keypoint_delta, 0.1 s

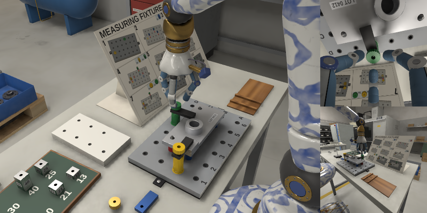R 41 482 688, 0 100 -1, -97 0 -24, 37, tips 0 -26 147, 23 13 147, -23 13 147. Base. Camera 593, 0 60 80, 100 1 0

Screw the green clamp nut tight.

R500503500i501500500m500500500 B500500500
